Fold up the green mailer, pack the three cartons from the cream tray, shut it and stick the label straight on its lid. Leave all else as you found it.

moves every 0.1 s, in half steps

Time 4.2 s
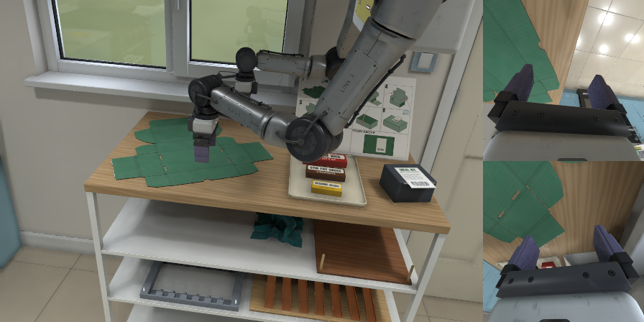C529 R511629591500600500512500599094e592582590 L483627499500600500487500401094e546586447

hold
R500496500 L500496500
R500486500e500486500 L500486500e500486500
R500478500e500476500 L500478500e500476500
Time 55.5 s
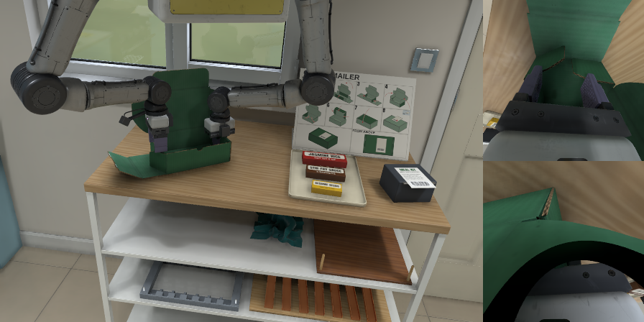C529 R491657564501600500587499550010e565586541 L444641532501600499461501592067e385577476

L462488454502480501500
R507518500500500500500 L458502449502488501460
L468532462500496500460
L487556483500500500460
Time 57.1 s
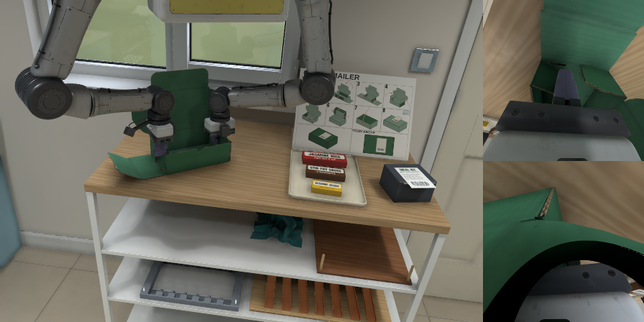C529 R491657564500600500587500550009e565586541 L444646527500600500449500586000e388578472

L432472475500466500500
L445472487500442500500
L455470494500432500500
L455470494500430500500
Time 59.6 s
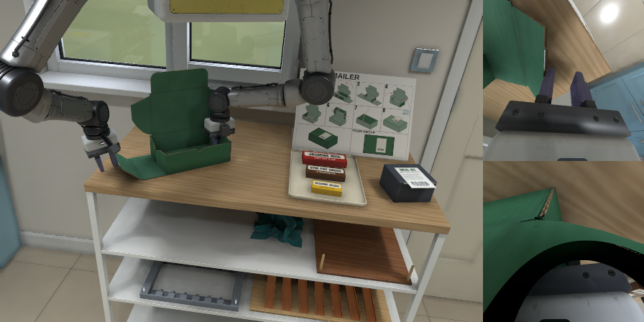C529 R491657564500600500587500550009e565585541 L408652516515599508415517451030e386565443

L536462519513500475540
L539462521515500473540
L539466521515500473540
L541468522516500475540
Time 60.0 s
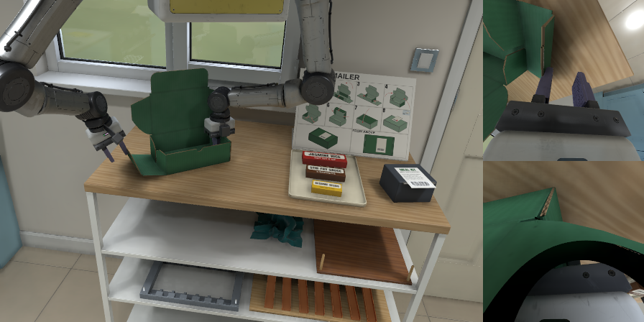C529 R491657564500600500587500550009e565585541 L416644520533592519420538454040e383562442

L541472522516500475536
L542480524513500475500
L547490527513500475500
L552500531513500475500
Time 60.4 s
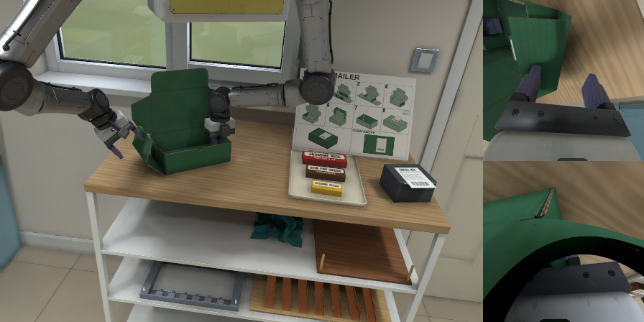C529 R491657564500600500587500550009e565585541 L426639526550582528429557459076e383563444

L553510532514500478484
L550518530
L545520526502498497500
L542514524
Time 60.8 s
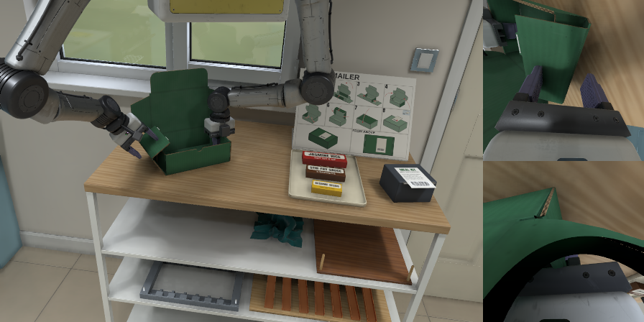C529 R491657564500600500587500550009e565585541 L435642531558574533435567463067e388569448

L541504522499500502500
L542496524495500506500
L542494521492500514500
L529500514486500522500
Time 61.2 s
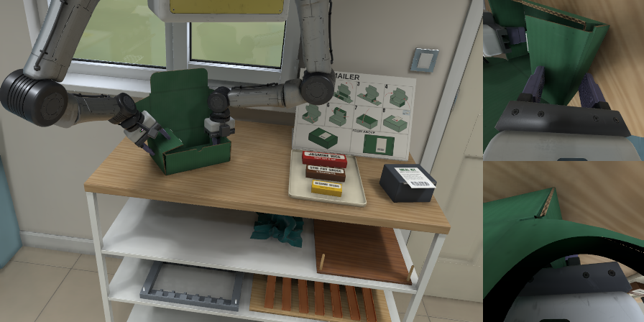C529 R491657564500600500587500550009e565585540 L446642537554578531432563461060e397575451

L512508507483500530495
L505512504481500533500
L503516502479498535493
L503520500481500536500
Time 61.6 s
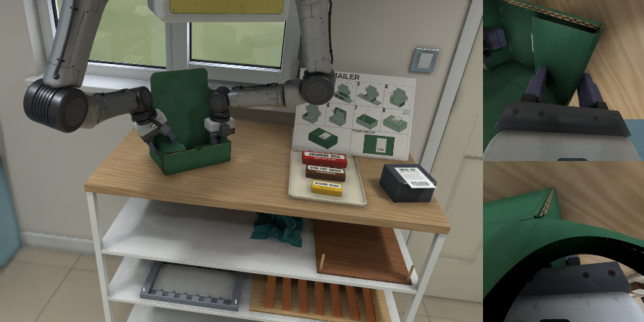C529 R491657564500600500587500550009e565585541 L447644538534592519420539454054e406580455

L506526502481500533495
L503534500481500533500
L504540501482500531493
L501544498487500525500
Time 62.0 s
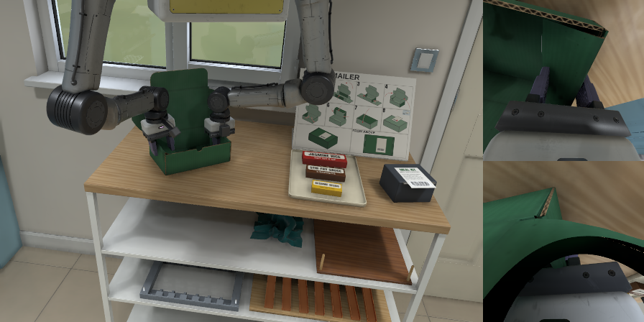C529 R491657564500600500587500550009e565585541 L446649538508600504414509450043e414584462

L504546498491500516495
L501540496497500508500
L501530496500500500490
L496520492501498498483
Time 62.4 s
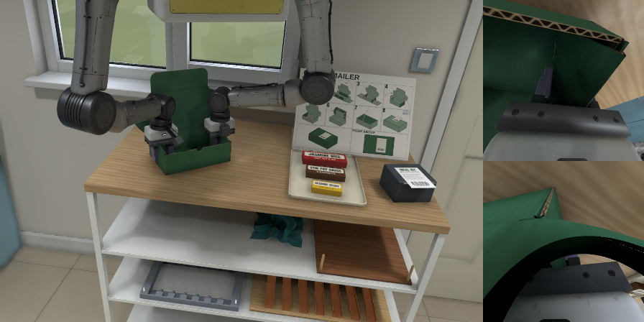C529 R491657564500600500587500550009e565585541 L445655537499600499413499450034e417585465

L493514492501500498490
L492512491501500498490
L488508489501500498490
L488506489501500498490
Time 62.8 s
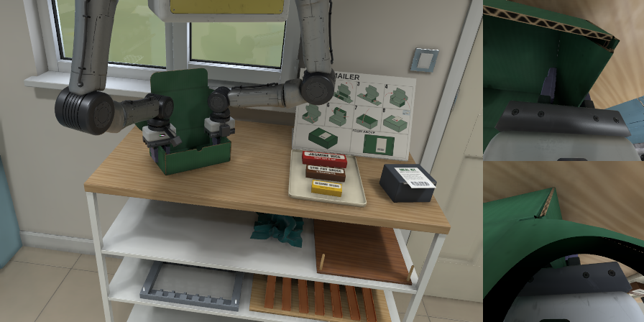C529 R491657564500600500587500550009e565586540 L444655537500600500413500450025e416585464

L488506489500500500490
hold
L493504492500500500490
L496504492500500500491
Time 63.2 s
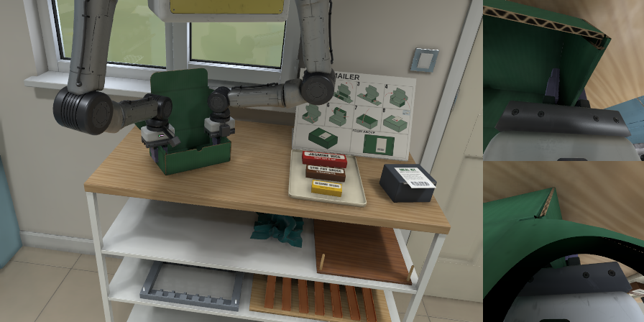C529 R491657564500600500587500550009e565585540 L443655536500600500413500450015e415585463

L499504494500500500493
L499504494500500500493
L499504494500500500494
hold
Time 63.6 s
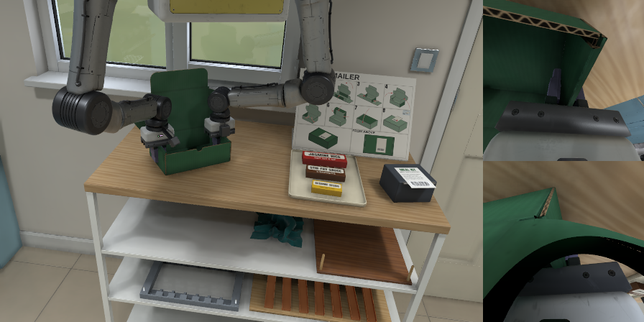C529 R491657564500600500587500550009e565585540 L443655536500600500413500450013e415585463

hold
L501504496500500500495
L502504497500500500495
L502504497500500500495
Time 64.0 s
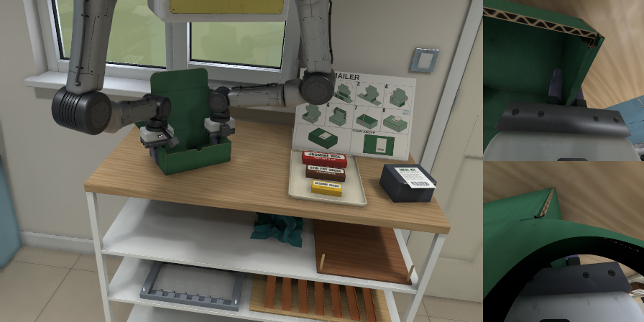C529 R491657564500600500587500550009e565585541 L442655536500600500413500450009e415584463

hold
hold
hold
hold
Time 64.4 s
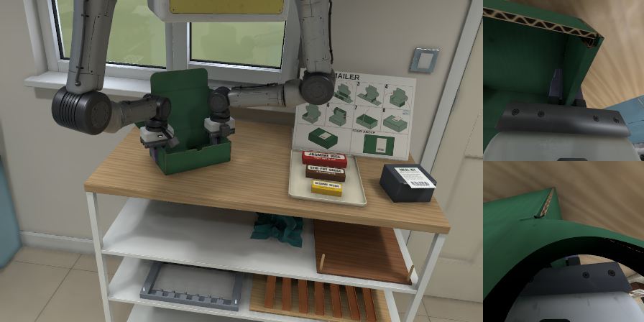C529 R491657564500600500587500550009e565585541 L442655536500600500413500450009e415585463

hold
hold
L502508497499500502506
L502514497498500503500
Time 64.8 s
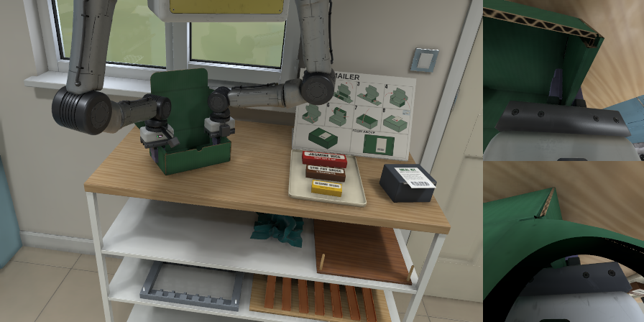C529 R491657564500600500587500550009e565585541 L442655536499600500413499450009e415585463

L501520496495500506500
L501526496493500510500
L499530494494500511506
L499534494494500511506
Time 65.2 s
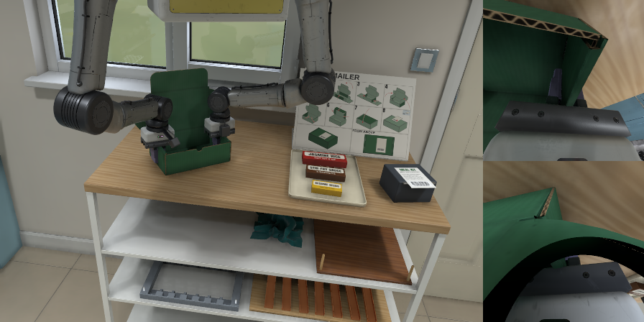C529 R491657564500600500587500550009e565585541 L442656536497600498413496450010e416585464

L499532494493500510506
L501530496495500506506
hold
hold
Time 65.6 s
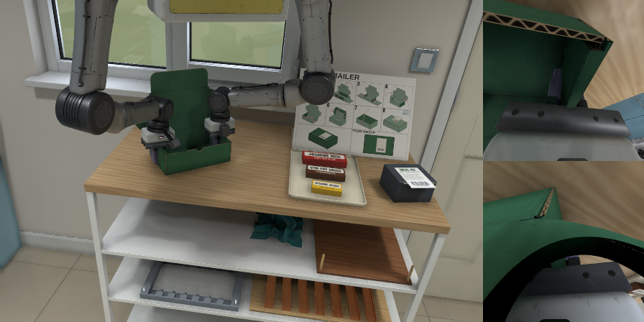C529 R491657564500600500587500550009e565585541 L442657536495600497413495451011e416585465

R504514501500500500525 L502520497501498498523
R503512502500498500500 L504512498506498492500
R503506502 L501506498505498494500
R503500502e504496511 L498500496
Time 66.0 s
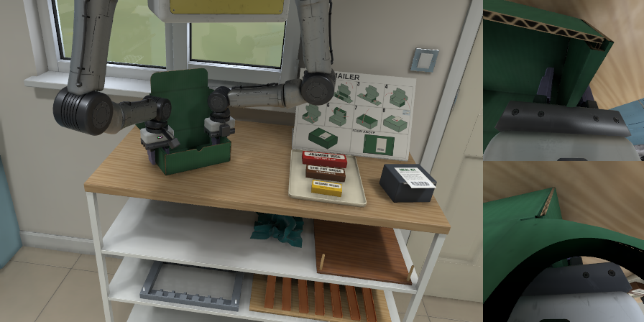C529 R491656564500600500587500550018e565586541 L443657536501600500414501450034e415585463

R503496502 L498494496
R502484501 L500484497
R500448500 L501450498
R502416501 L498418499500502500500e482490487
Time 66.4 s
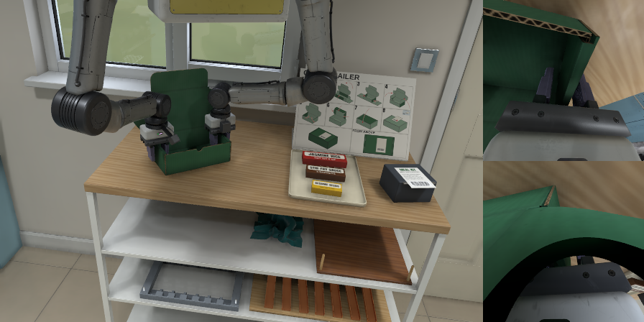C529 R491651564500600500586500550034e567585542 L443651536500600500414500449034e415584461

R515410506499490502500 L492410494500508500500e472490487
R529424514500478500500 L486418489500518500500e464488488
R555454526500458500500 L476440482498538499500e440482493
R576482536498440499500 L463462476498558499500
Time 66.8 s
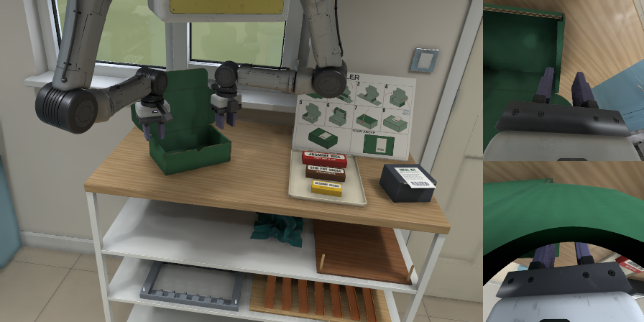C529 R498635567500600500577500564034e577580548 L439633533500600500407500463034e406581459

R588496535498432499500 L458474469500566500500
R591500525500436500537 L455474467500568500500
R594502507500454500500 L457476468499566502500
R598504495500472500500 L457476471500566500500
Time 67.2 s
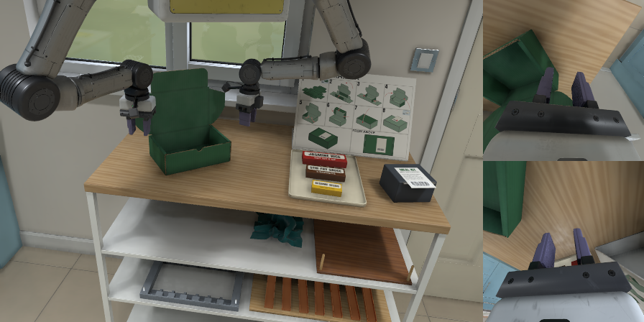C529 R517634573500600500541500591038e595567557 L430627527500600500401500513034e386573458

R600506479500482500500 L459476478498566499500
R599508471500486500500 L460478490500566500494
R598508468500488500500 L458476524500566500500
R599508466498488499500 L458474554498566499500
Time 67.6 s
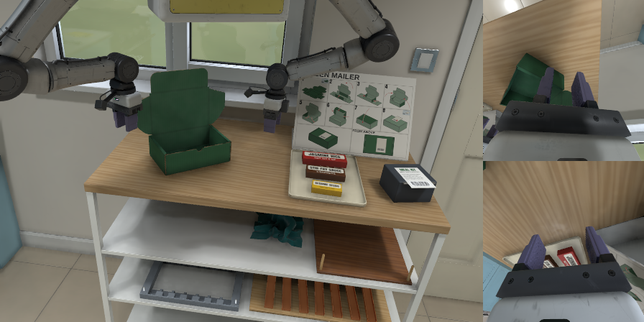C529 R539636567500600500530500595071e611551555 L421622525500600500420500560029e370563462

R598508468500488500500 L459474579500564500500
R597508467500488500500 L465476581500558500500
R598508465500488500500 L479486552500536500500
R599508466500488500500 L493496520
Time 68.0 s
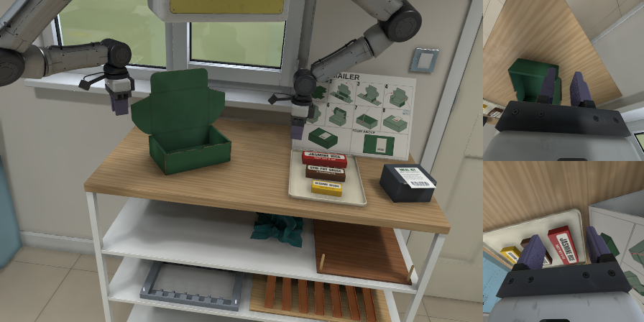C529 R560637560500600500521500598071e621536554 L413617540500600500449500586028e364561476

R601508465498488499500
R593512469500488500500
R572536476500490500500
R549560481498494499500
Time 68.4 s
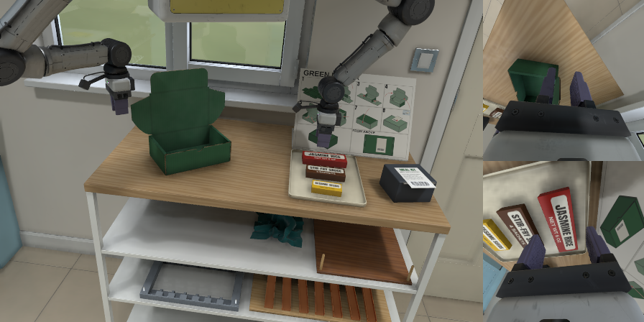C529 R580641553500600500512500599071e625527554 L414617541501600500450500586028e364561476

R522552491 L498500499
R505528496
hold
R499502502
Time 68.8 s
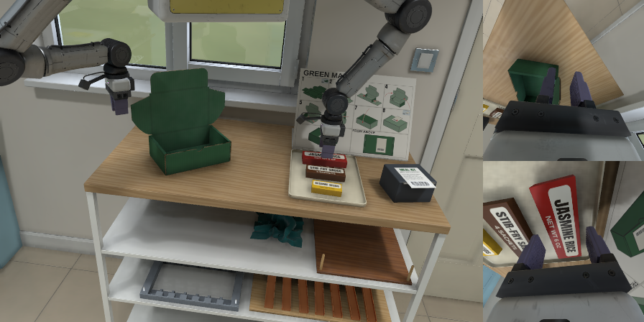C529 R583649552500600499511501599071e624532552 L413617540500600500450500586028e364561476

hold
hold
R500500500
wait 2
L502502501
hold
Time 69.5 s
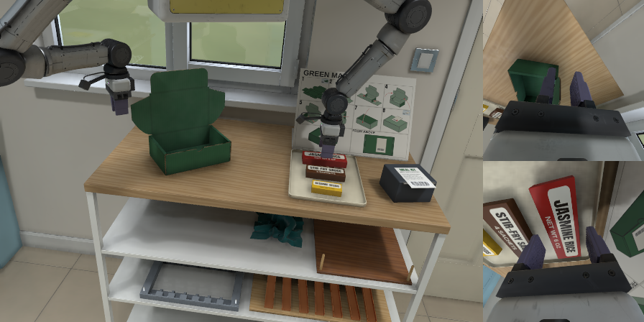C529 R583649552500600500511500599071e624532552 L414617540500600500450500586028e364561476

hold
hold
R500528500500498500497
R501554498
R498550499
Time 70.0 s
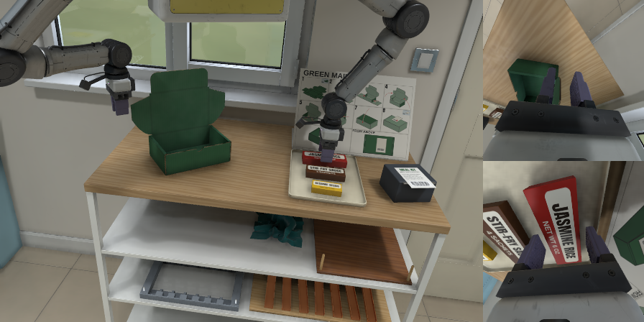C529 R583655552500600500510500599068e622536550 L414617541500600500450500586028e364561476

R500528500500500500497
R502512501
R498504499500500500497
hold
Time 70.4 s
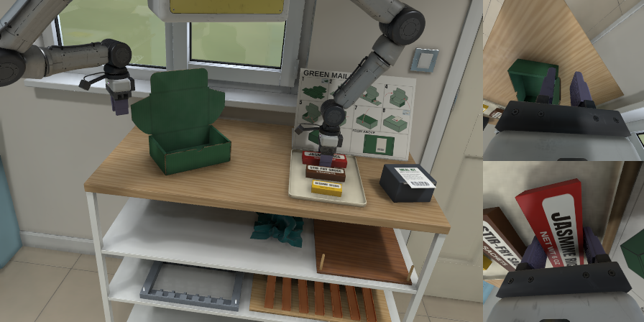C529 R583658552500600499510501599062e620540549 L414617540500600500450500586028e364561476

R502500501500500500497
hold
R500500500500500500497
R500500500
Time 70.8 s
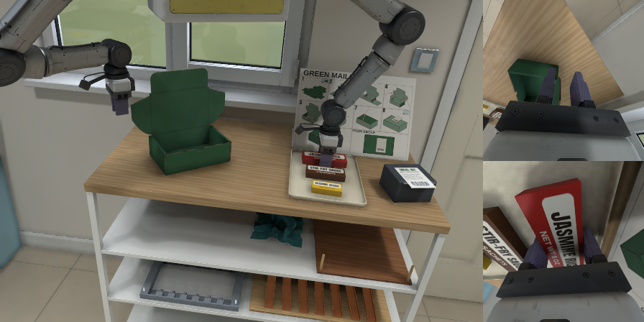C529 R583658552500600499510501599056e620540549 L414617541500600500450500586028e364561476

R500500500500500500497
hold
hold
R500488500
R497472500
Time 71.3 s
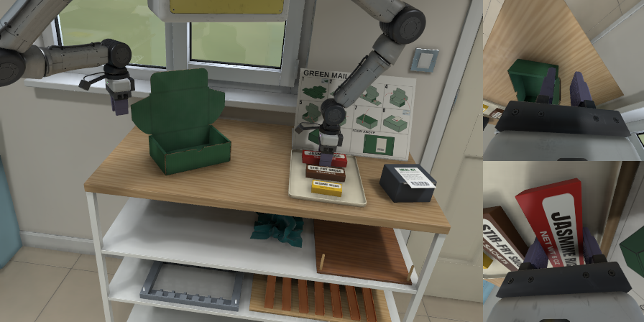C529 R583657552500600499510501599055e621539550 L414617540500600500450500586028e364561476

R485444507
R466420512
R446420520500494500500
R431436523500486500500
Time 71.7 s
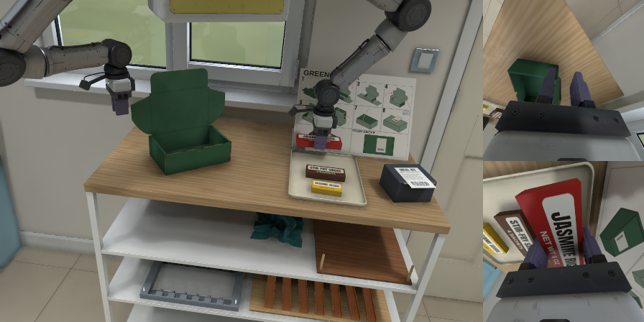C529 R574641555500600500507500600055e624530554 L414617541500600500450500586028e364561476

R414462529502478501500
R405482532500474500500
R399492532499472502500
R401492534499472502500
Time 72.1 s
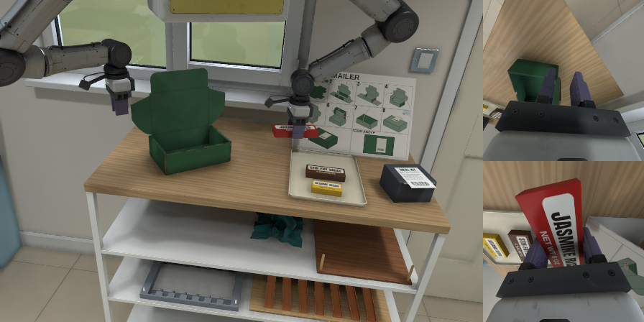C529 R553637562500600499487500599055e619539556 L414617540500600500450500586028e364561476

R403492533500472500500
R403494533500472500500e447562528
R402494532502472501500
R403492530502472501500
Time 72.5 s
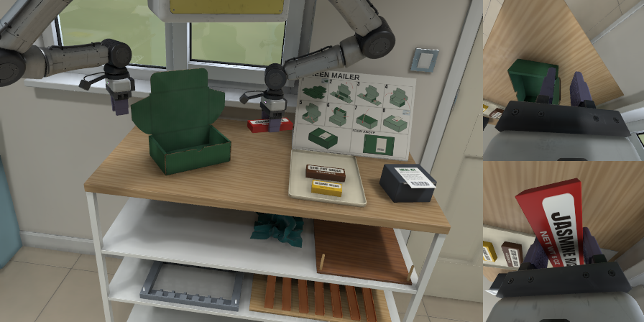C529 R532636569500600500466500594055e607553562 L414617541500600500450500586028e364561476

R400494521500472500500
R399494512500472500500
R398494497500482500500
R399496482500492500500
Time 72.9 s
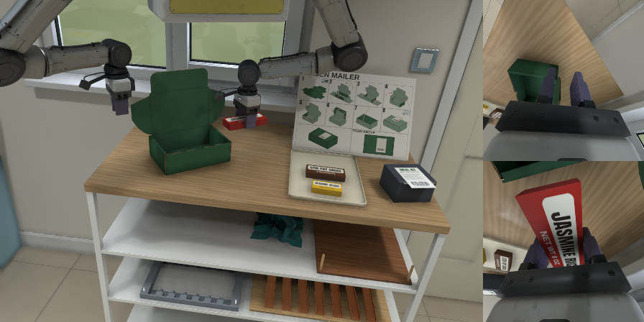C529 R510635570500600500451500587055e591565567 L414617541500600500450500586028e364561476

R402496468
R406496458
R410498454
R408498452
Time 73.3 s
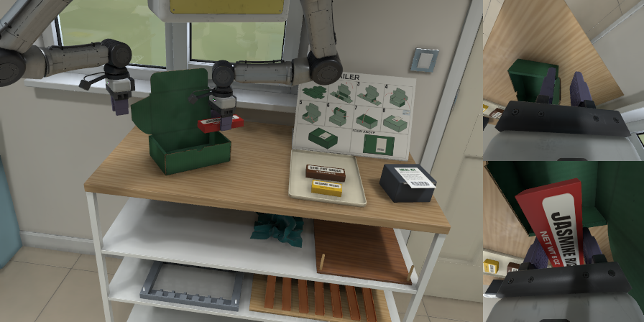C529 R490634561500600500451500587055e573576564 L414617540500600500450500586028e364561476

R408498452
R410500454
R419512455
R433520463
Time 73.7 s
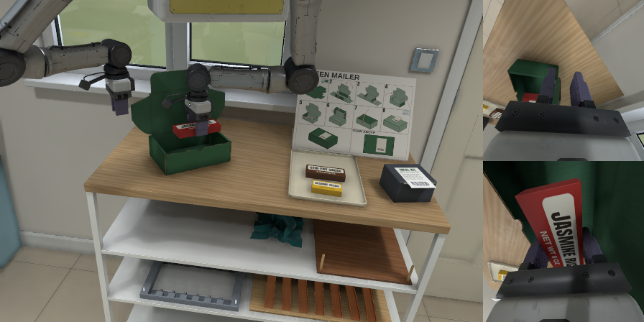C529 R471636551500600500451500587055e554584559 L414617540500600500450500586028e364561476

R461516479
R488504493
hold
hold
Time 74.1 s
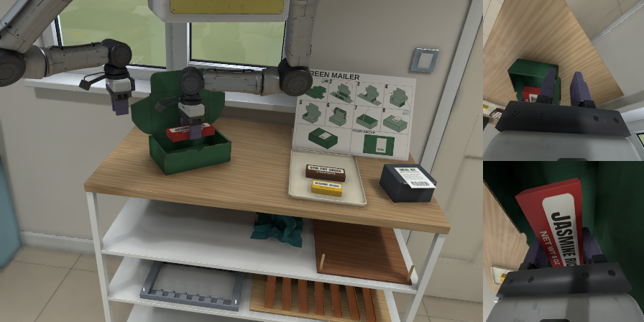C529 R468637549500600500451500587055e549585557 L414617541500600500450500586028e364561476

R500536500
R500574500
R501588498
R502580501
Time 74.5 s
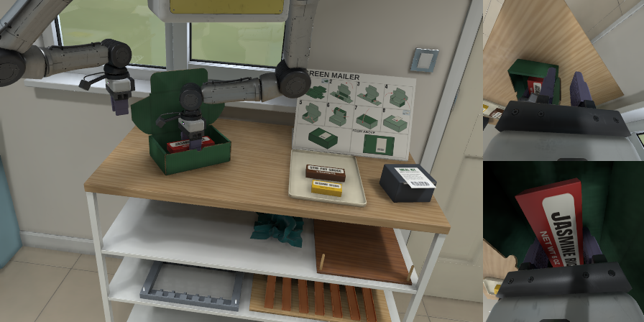C529 R468653549500600500451500587055e547586555 L414617540500600500450500586028e364561476

R502556501
R500530500500500500515
R500510500
hold
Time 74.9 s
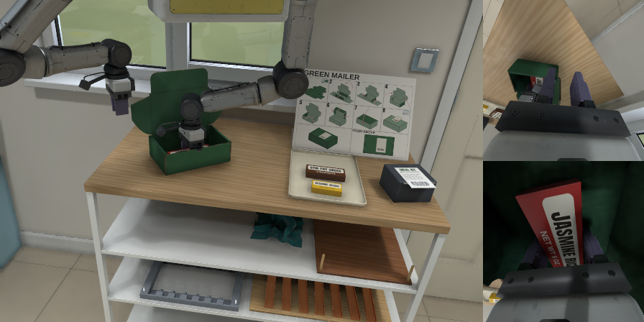C529 R468659549500600500451500587062e545586554 L414617541500600500450500586028e364561476

hold
hold
hold
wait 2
R500452500
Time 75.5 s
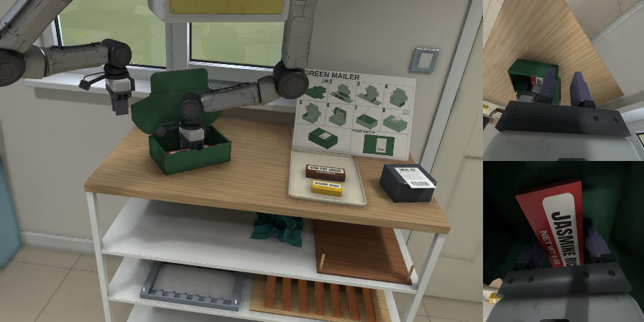C529 R468658549500600500451500587070e545586554 L414617540500600500450500586028e364561476

R502406501
R510392507
R522402514
R553438529
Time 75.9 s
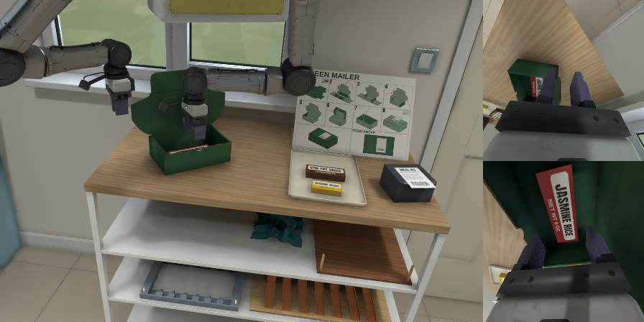C529 R471636551499600500451500587070e551585558 L414617540500600500450500586028e364561476

R584474544
R599494551
R601500552
R598502552
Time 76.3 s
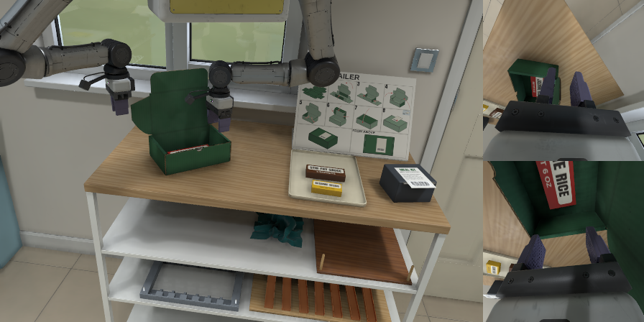C529 R492634562500600500451500587070e571578563 L414617540500600500450500586028e364561476

R599502551
R602502540
R606502528500502500497
R606504504500512500500
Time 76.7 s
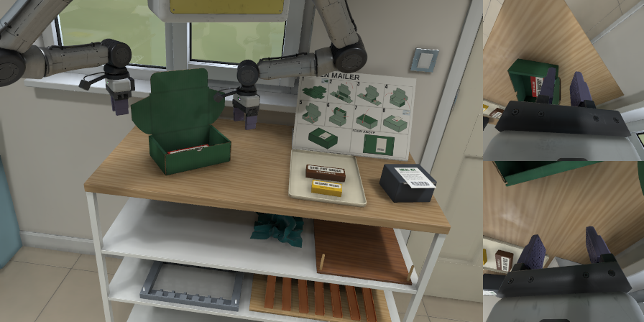C529 R515635570500600500452500588070e591566566 L414617541500600500450500586028e364561476

R604504477500522500500
R600506452500528500500
R593506442500528500500
R589506436500528500500
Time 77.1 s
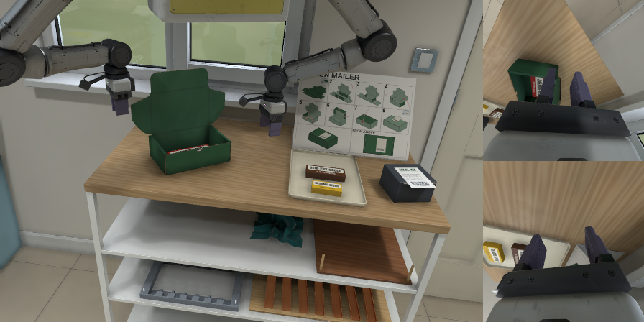C529 R534636562500600500469500595067e608554558 L414617541500600500450500586028e364561476

R589506434500526500500
R589506434500526500500
R589506436500526500500
R590506435500526500500
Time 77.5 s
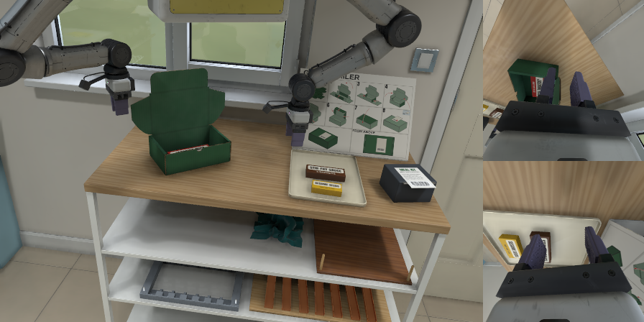C529 R556637546499600500491500600067e619542551 L414617541500600500450500586028e364561476

R590506435500528500500
R590506435500528500500
R588512438498526499500e521458488
R570536449498520499500e507490483
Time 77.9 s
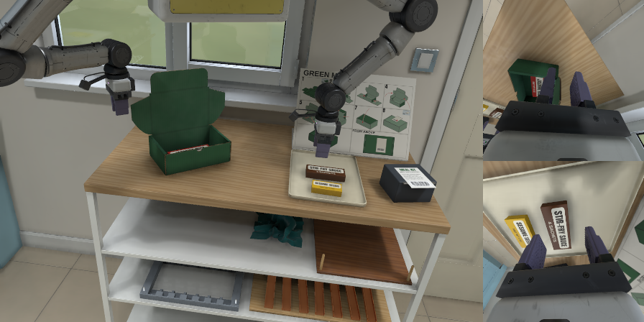C529 R575640532500600499511501599067e625531547 L414617541500600500450500586028e364561476

R545560466501514498500e496522472
R521550481
R505526496500502500500
hold
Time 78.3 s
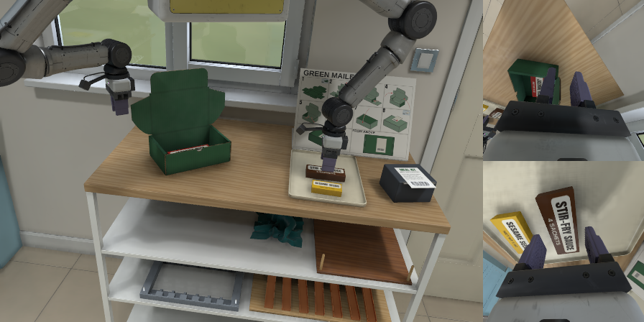C529 R580649529500600500516500599067e624535542 L414617541500600500450500586028e364561476

R500502500
hold
R500500500
R499504502500500500497
